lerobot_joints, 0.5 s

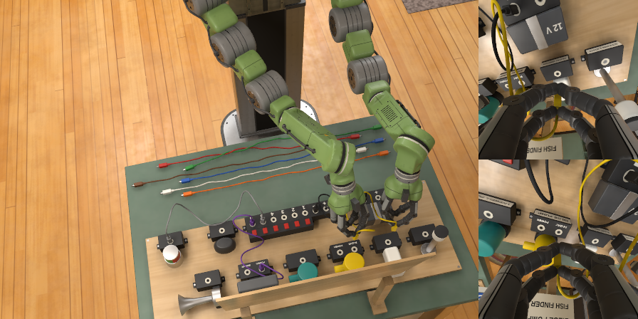R joints -23 50 13 46 146 103 61, 729 62 152, 38 12 -92, -32 95 -1, 0, tips 18 -3 145, 18 6 146, -18 6 147, -18 -9 147. L joints 2 37 28 49 149 116 33, 729 184 156, 33 -12 -94, 33 95 0, 0, tips 18 3 145, 18 -6 146, -18 -8 147, -18 7 147. Torso joints 690. Base. Camera 1217 -239 1496, -49 3 -87, 19 98 -8
{"right_j1.pos": -22.6, "right_j2.pos": 49.8, "right_j3.pos": 12.7, "right_j4.pos": 46.2, "right_j5.pos": 145.9, "right_j6.pos": 102.8, "right_j7.pos": 61.4, "right_grip.pos": 0, "right_thumb_x.pos": 18.4, "right_thumb_y.pos": -2.8, "right_thumb_z.pos": 145.3, "right_index_x.pos": 18.4, "right_index_y.pos": 6.0, "right_index_z.pos": 145.7, "right_middle_x.pos": -18.4, "right_middle_y.pos": 6.1, "right_middle_z.pos": 146.8, "right_ring_x.pos": -18.4, "right_ring_y.pos": -8.8, "right_ring_z.pos": 146.6, "left_j1.pos": 1.6, "left_j2.pos": 36.8, "left_j3.pos": 28.0, "left_j4.pos": 49.3, "left_j5.pos": 148.6, "left_j6.pos": 116.1, "left_j7.pos": 32.6, "left_grip.pos": 0, "left_thumb_x.pos": 18.4, "left_thumb_y.pos": 3.2, "left_thumb_z.pos": 145.2, "left_index_x.pos": 18.4, "left_index_y.pos": -5.7, "left_index_z.pos": 145.8, "left_middle_x.pos": -18.4, "left_middle_y.pos": -8.1, "left_middle_z.pos": 147.0, "left_ring_x.pos": -18.4, "left_ring_y.pos": 6.7, "left_ring_z.pos": 146.7, "t1.pos": 690.0, "forward.pos": 0.0, "left.pos": 0.0, "turn_left.pos": 0.0}

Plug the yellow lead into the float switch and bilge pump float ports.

{"right_j1.pos": -22.4, "right_j2.pos": 51.8, "right_j3.pos": 8.1, "right_j4.pos": 43.3, "right_j5.pos": 150.5, "right_j6.pos": 94.0, "right_j7.pos": 64.3, "right_grip.pos": 0, "right_thumb_x.pos": 18.4, "right_thumb_y.pos": 28.6, "right_thumb_z.pos": 121.2, "right_index_x.pos": 18.4, "right_index_y.pos": -38.1, "right_index_z.pos": 108.4, "right_middle_x.pos": -18.4, "right_middle_y.pos": -39.9, "right_middle_z.pos": 106.2, "right_ring_x.pos": -18.4, "right_ring_y.pos": 37.6, "right_ring_z.pos": 107.8, "left_j1.pos": 1.3, "left_j2.pos": 39.1, "left_j3.pos": 23.3, "left_j4.pos": 46.9, "left_j5.pos": 152.2, "left_j6.pos": 109.6, "left_j7.pos": 34.4, "left_grip.pos": 0, "left_thumb_x.pos": 18.4, "left_thumb_y.pos": -27.7, "left_thumb_z.pos": 122.2, "left_index_x.pos": 18.4, "left_index_y.pos": 38.3, "left_index_z.pos": 108.8, "left_middle_x.pos": -18.4, "left_middle_y.pos": 38.7, "left_middle_z.pos": 107.1, "left_ring_x.pos": -18.4, "left_ring_y.pos": -39.4, "left_ring_z.pos": 107.6, "t1.pos": 690.0, "forward.pos": 0.0, "left.pos": -0.1, "turn_left.pos": 0.0}
